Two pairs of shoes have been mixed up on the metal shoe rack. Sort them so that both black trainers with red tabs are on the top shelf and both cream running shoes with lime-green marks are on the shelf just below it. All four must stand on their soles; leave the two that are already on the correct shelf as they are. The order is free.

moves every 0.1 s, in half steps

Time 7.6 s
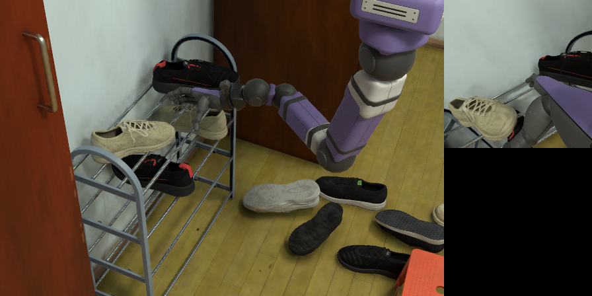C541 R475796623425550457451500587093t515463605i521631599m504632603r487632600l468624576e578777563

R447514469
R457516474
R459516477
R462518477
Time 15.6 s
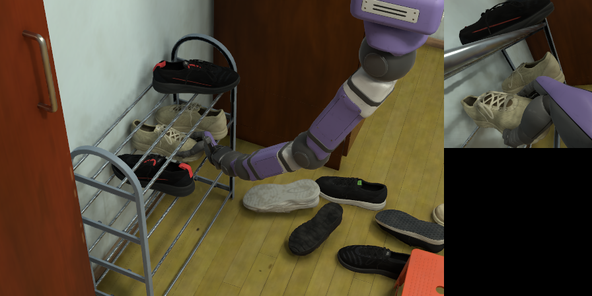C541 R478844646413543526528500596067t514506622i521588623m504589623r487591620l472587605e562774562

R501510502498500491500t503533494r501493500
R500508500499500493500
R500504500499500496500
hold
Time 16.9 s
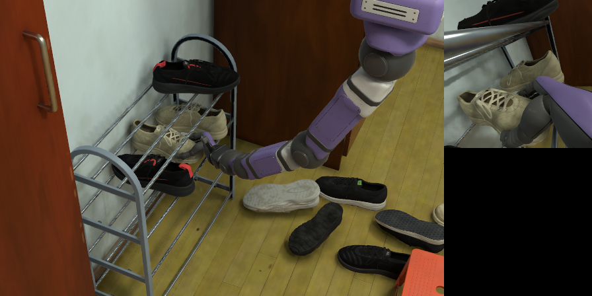C541 R478846647415547525528500596075t516502623i521592622m504593623r487594620l472589604e562774562

Rt499485499i500514496m500514499r500509500l500511495
Rt499482496m500515497r500515497l499515491
Rt499489497i500510496r500510498l499511494
Rt500497498i500505497r500507498
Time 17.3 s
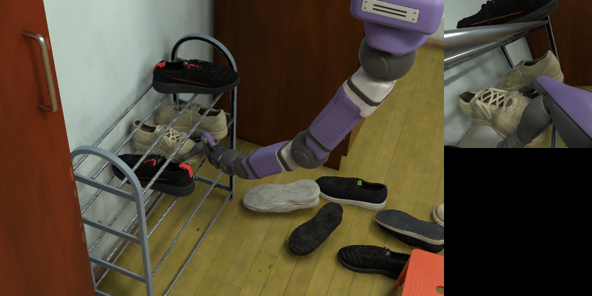C541 R478846647415547525528500596093t515485620i521605618m504608621r487607618l472604597e562774562

hold
Rt500501500i500501499
R506498498t500495498i500507495m500507496r500507496l500506495
R520492493t501492496i500508495m500508495r500506496
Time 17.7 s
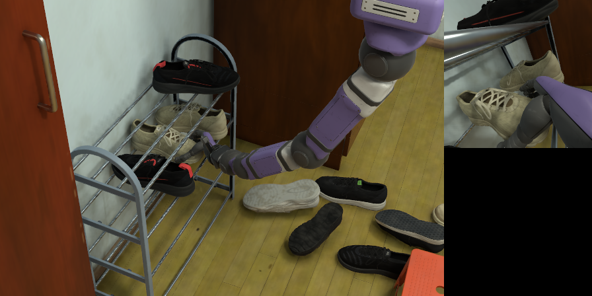C541 R478845647415547525528500596093t515485619i521609616m504610620r487611617l471606595e562774562

R545484485r500506496l500506495
R570474477t499497498r500503498
R586470471
R596472468t499500500
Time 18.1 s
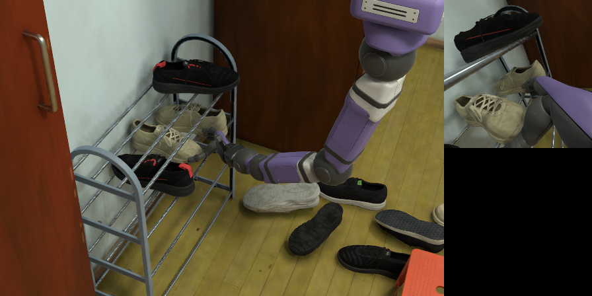C541 R491841643416548525528500596093t515479616i522615612m504617616r487617613l471612590e578779551

R598476461500500500500
R596478449500502497500
R581484438499502496500
R555492432498504494500
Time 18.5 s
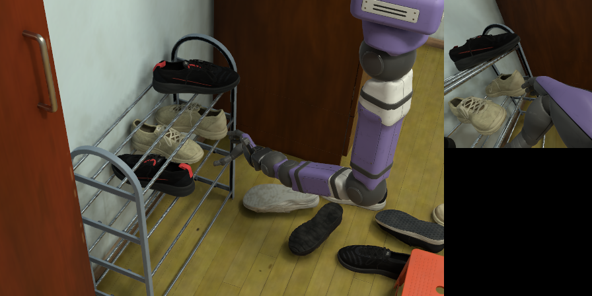C541 R510837633417550525529500596093t515478616i522615612m504617615r487617613l471612590e595781536

R529496438498504494500
R512498456499504496500
R506498474500502497500
hold
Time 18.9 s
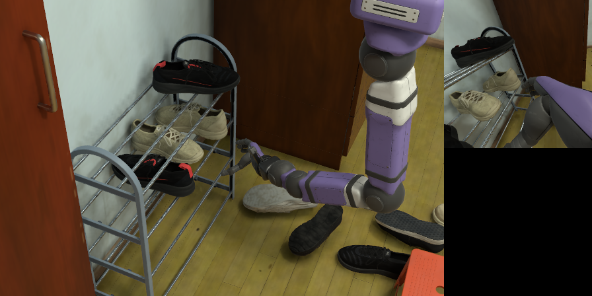C541 R514836623419553527532500595093t515478616i522615612m504617615r487617613l471612590e603779531

R500500497
hold
hold
B500503500
B500515500
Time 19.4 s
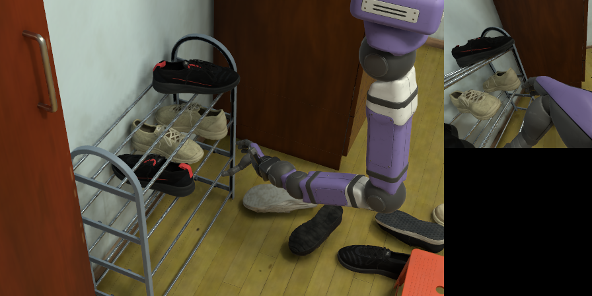C541 R514836622419553527532500595093t515478616i522615612m504617615r487617613l471612590e603779530

B500532500
B501546500
B501553500
B500551500
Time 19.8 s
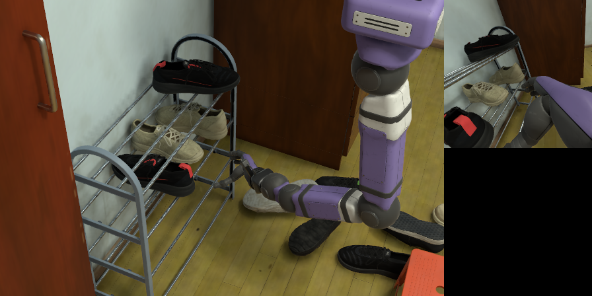C541 R507836607419553527532500595093t515478616i522615612m504617615r487617613l471612590e596779516

B500541500
B500524500
hold
hold
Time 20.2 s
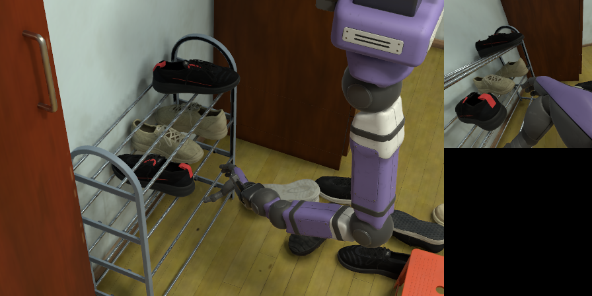C541 R502836596419553527532500595093t515478616i522615612m504617615r487617613l471612590e592779505

hold
hold
hold
hold
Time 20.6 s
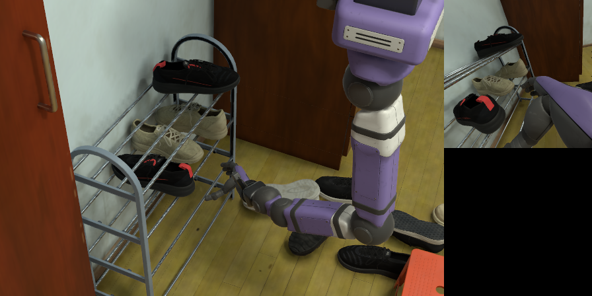C541 R502836597419553527532500595093t515478616i522615612m504617615r487617613l471612590e592779506

hold
hold
hold
Ri500499501
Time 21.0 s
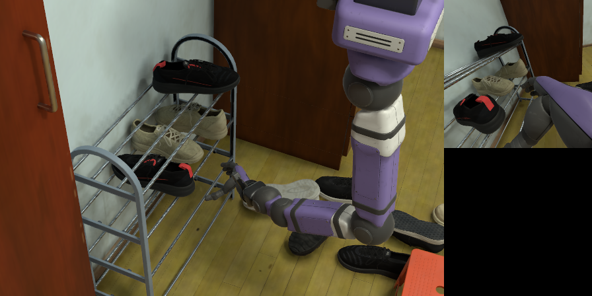C541 R502836598419553527532500595093t515478616i522615612m504617615r487617613l471612590e592779506

Rt500503502i500497503m500498502
Rt500506504i500493505m500494504r500497502l500498502
Rt499510505i500490506m500491506r500492505l500496504
Rt500509504i500490505m500490506r500494504l500492506
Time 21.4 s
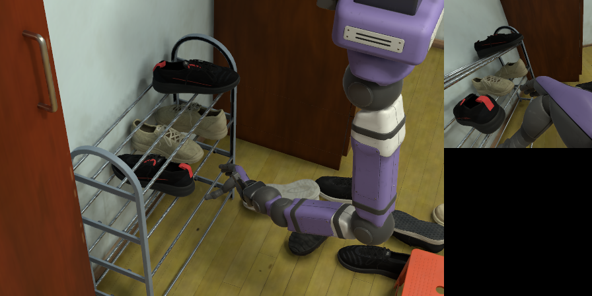C541 R502836598419553527532500595093t515485620i521608617m504610620r487612616l471610593e592779506

Rt503506503i500494503r500492505l500494505
Rt503503501l500495504
Rl500496503
Rt498501500
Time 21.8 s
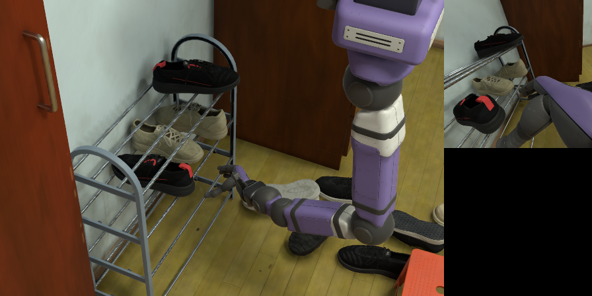C541 R502836598419553527532500595093t517490622i521603619m504605623r487606619l471603598e592779506

R493502504r500499500
R477504510
R454508521
R433510529
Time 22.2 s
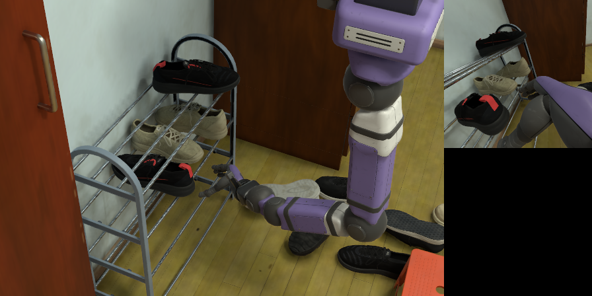C541 R497837600419553527532500595093t515490622i521603619m504605623r487605619l471602598e588780509

R424512534
R425512533
R434512528
R444510524
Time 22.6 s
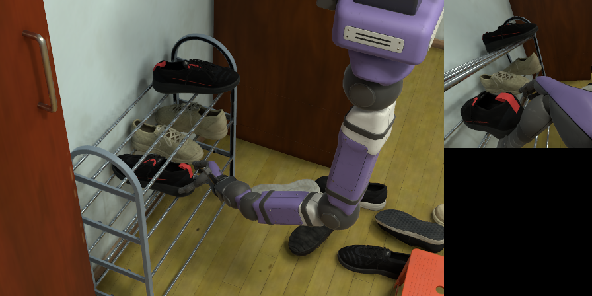C541 R483840606419553527532500595093t515490622i521603619m504605623r487605619l471601598e575781518

R452508520
R454506521
R459504517t500503501i500499501m500499500r500497500l501498501
R465502514t500510502i500495502m500497501
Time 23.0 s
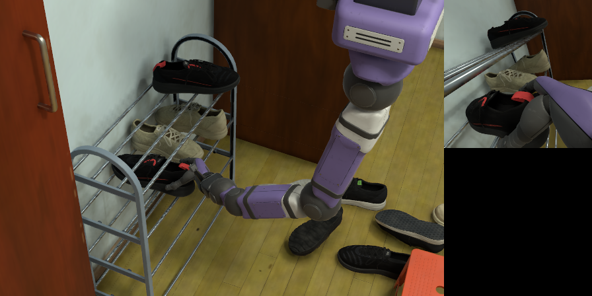C541 R473841610419553527532500595093t515491623i521603619m504605623r487604619l472600599e564779524

R478502508t500503501i500499501m500499500
Rt500510501i500495501m500497500
Rt500498499i500499500m500501499
Rt500506500i500496501m500499500
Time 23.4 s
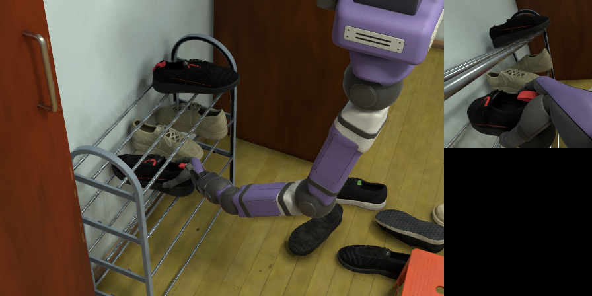C541 R471841611419553527532500595088t515498623i521598620m504603623r487602619l472599600e561779526

Rt500512501i500492502m500497501r500495500l500497502
Rt501531497i499481503m500487500r500490500l500493504
Rt500497499i500485502m500497500r500495500l500499501
Rt500486498i500495501m500498499r500495500l500497501
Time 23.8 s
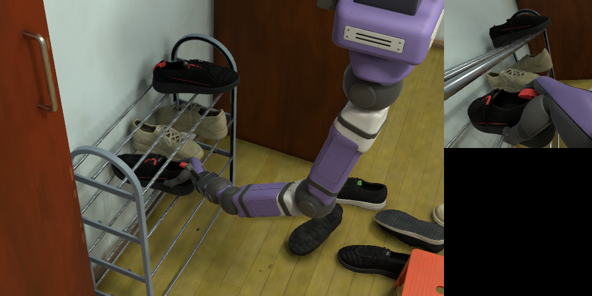C541 R471841611419553527532500595071t515506623i521588623m504596624r488595619l472595602e561779526

Rm500497499r500495500l500496502
Rm500497500r500495500l500497501
Ri500502500m500495500r500495500l500499500
Rm500495500r500495500l500497501
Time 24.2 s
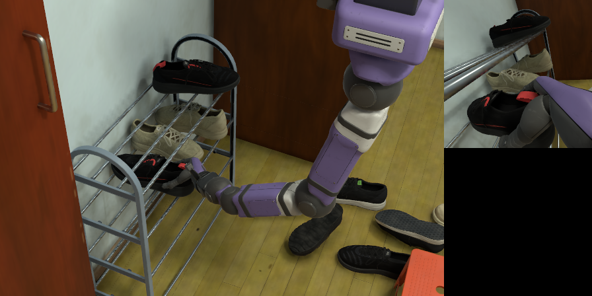C541 R471841611419553527532500595080t515495622i521587623m504592623r488589619l472593603e561779526

Rr500495500
Ri500501500m500495500r500495500
Rm500495500r500495500
Rm500495500r500495500
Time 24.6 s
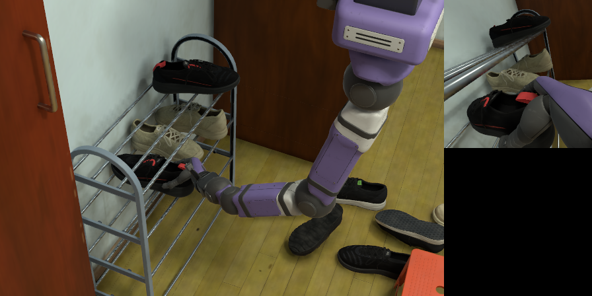C541 R471841611419553527532500595078t515494622i521588623m504586623r488584620l472589604e561779526

Rm500495500r500501500
Rm500495500l500503499
Rm500495500l500504499
Rm500495500
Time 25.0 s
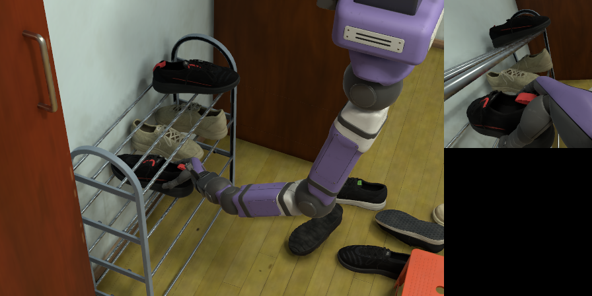C541 R471841611419553527532500595076t515494622i521588623m504581623r488585620l472592603e561779526

Rt500506501i500497500m500498499r500499500
Rt500521501i499490501m500496499r500498500
Rt501533499i499484500m500492498r500496500l500499501
Rt501532498i499484500m500490498r500495500
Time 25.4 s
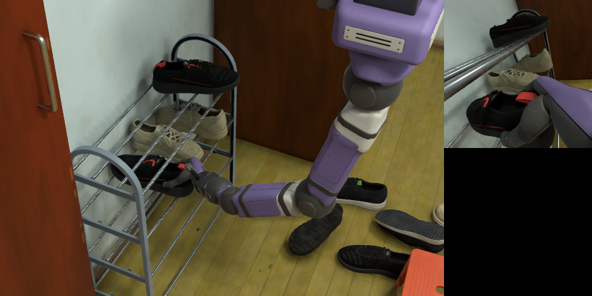C541 R471841611419553527532500595064t515503623i521582623m504581623r488584620l472593603e561779526

R501496502501500502500t502533496i500483499m500482497r500495500
R504490502502500506500t502532495i500481498m500481496r500495500l500498501
R506480500503500513500t502532495r500495500
R506472498504500517500m501483496r500495499
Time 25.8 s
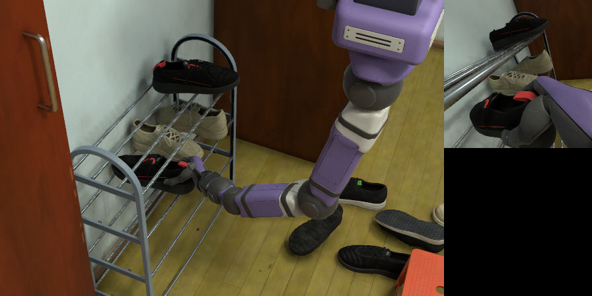C541 R472838611417548528531500595059t515504623i521579623m503578623r487580620l472590604e563779525

R507472496506500516500t501532495r500495499l500498501
R506478498505500512500
R503486500504500507500
Rl500498501
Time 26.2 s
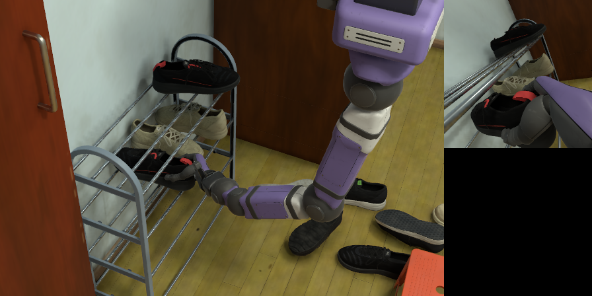C541 R473834611414541529531500595057t516505623i521578623m504577623r487579619l472589604e566780523

hold
R500500500500500503500
Rt500531494l500498500
hold
R509498498
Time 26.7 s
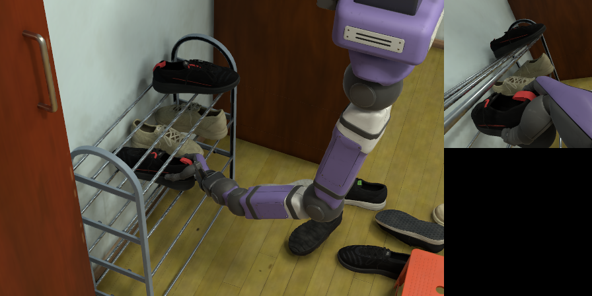C541 R473834611413540529531500595057t516506623i521579623m504577623r487579619l472586605e566780523

R525496492t499530494l500504499
R551494483l500506498
R576492475
R594488465499504498500
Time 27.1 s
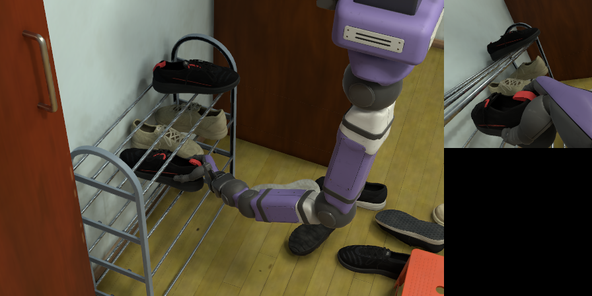C541 R481833608413541529531500595057t516506623i521579623m504577623r487579619l472591603e575781518

R600482459499506496500i500484498l500504499
R599474455498508494500l500505498
R597472454498512494500
R599470452496514493500t499530494l501500500
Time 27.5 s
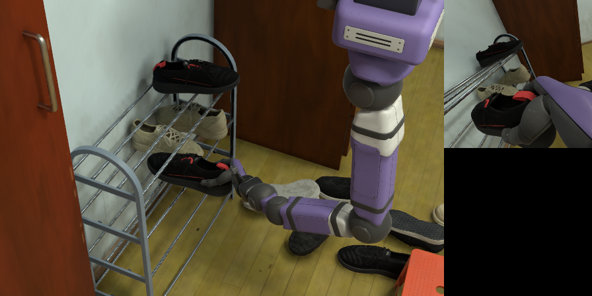C541 R502829599417545533537501593057t516506623i521579623m504577623r487579619l472596602e593779506

R597468451498512491500
R594460453498512491500
R589452456496512493500
R580438461499512496500t498530494r501495500l500499501
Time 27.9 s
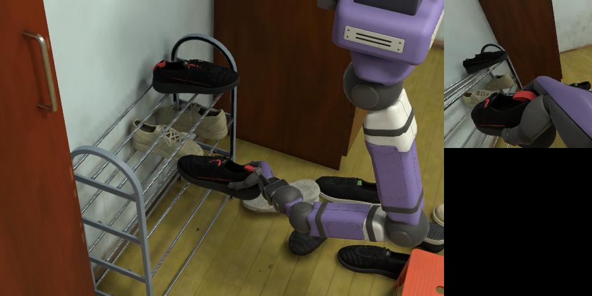C541 R522822589423552538545501589057t516506623i521579623m504577623r487579619l473594602e611773500

R568422468500510497500
R549408477501506502500
R526396488504504505500l500498501
R500392497505500506500
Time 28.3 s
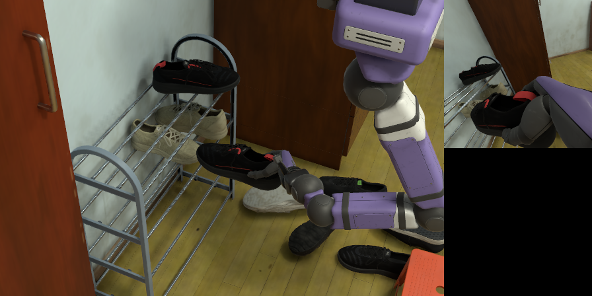C541 R533804584426552542550500587057t515506623i521579623m504578623r488580619l472593603e626767508

R474394509505498509500
R447416524505494512500
R421448536505490512500r500495500l500498501
R407480545506488510500
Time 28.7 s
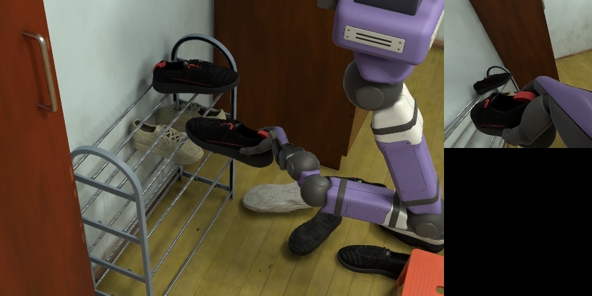C541 R524787588421546541546501589057t515506623i521579623m504578623r488580619l472591603e618771502

R398502550506486510500
R398514553505486509500
R398520550502486509500l500498501
R397520549502486509500
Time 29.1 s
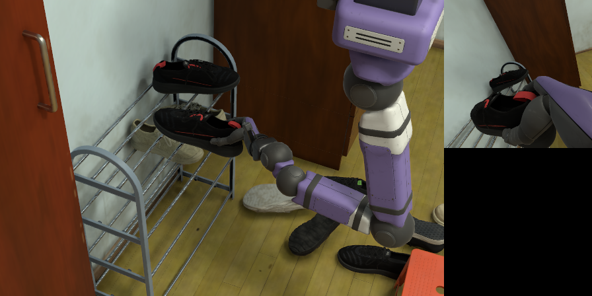C541 R504788598415541535538500593057t514506623i521579623m504578623r487580620l472589604e600777503

R400520549504488507500
R403518546502490506500
R407516542501494502500t500529494l500498501
R418514536500496500500
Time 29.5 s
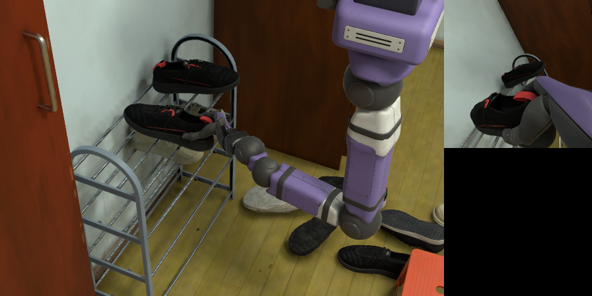C541 R484792607412537529532500595057t514506623i521579623m504578623r487580620l472587605e584781512

R431512530499498498500
R450516522497500497500
R468520515498500494500l500498500
R482524507499500493500
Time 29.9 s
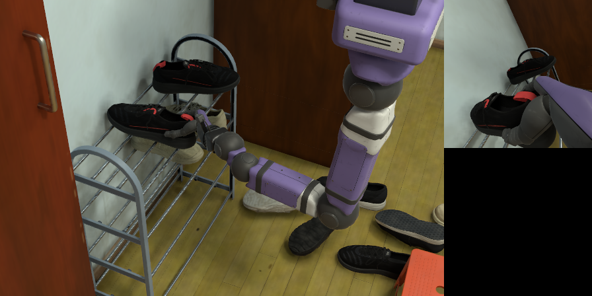C541 R473795612413540528531500595057t514506623i521579623m504578623r487580620l472585605e574781519

R494524502499500493500
R500518500498500494500l500504499
R500508500l500506499
hold
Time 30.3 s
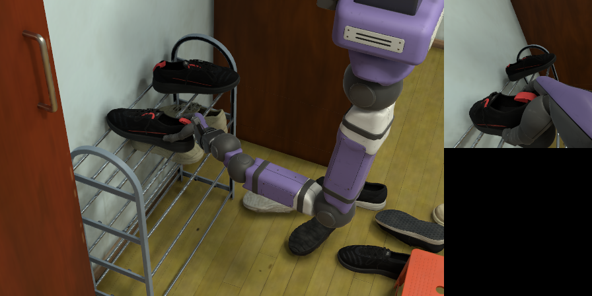C541 R472799613414544528531500595057t514506623i521578623m504577623r487580620l472587605e572780520

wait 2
Rt500515499i500492500m500492499r500498500l500499500
Rt499500500i499500500m499500500r499500500
Rt500498500i500501500m500501500r500502500l500501500
Rt500498500i500503500m500503500r500503500l500503499
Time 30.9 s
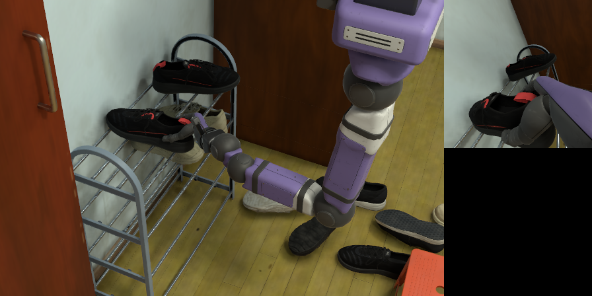C541 R472799613414544528531500595061t514503624i520580623m504579623r487581620l472589604e572780520

Rt500498499i500503500m500503500r500504500l500504499
Rt500496499i500507500m500511500r500509500l500506497
R500502500t500489498i500515498m500518500r500516500l500507496
Rt500489498i500515497m500518499r500513500l500507496
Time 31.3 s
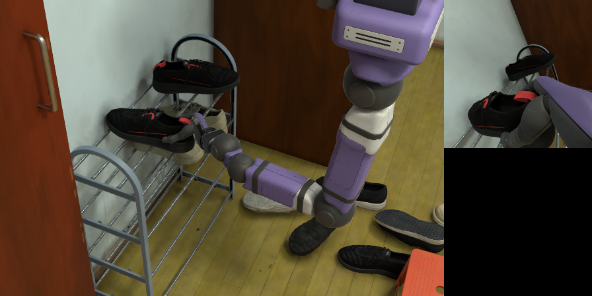C541 R472799613414544528531500595076t514498622i521588623m504590624r487591620l472596602e572781520

Rt500496499m500511499l499506497
Rr500504499l500502499
R507498496t500498501i500506498m500505500r500505500l500502499
R523496490m500505500
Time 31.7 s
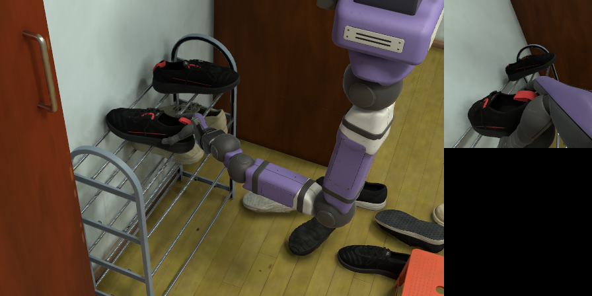C541 R473799612414544528531500595092t514493622i521599620m504601623r487600619l472601599e572781519

R548496480
R569494470r500502500
R587488463r500503500
R595482461
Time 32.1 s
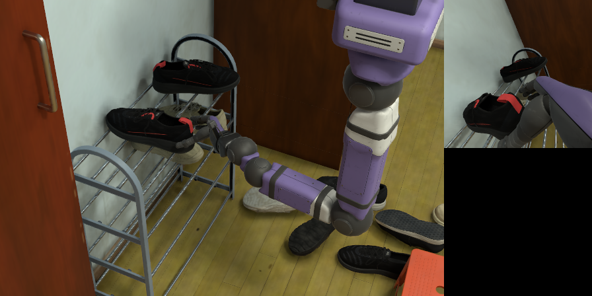C541 R485797607414544528531500595093t514490622i521603619m504605623r487604620l472601598e584781512

R598478458
R600476457
R592476460
R579480466
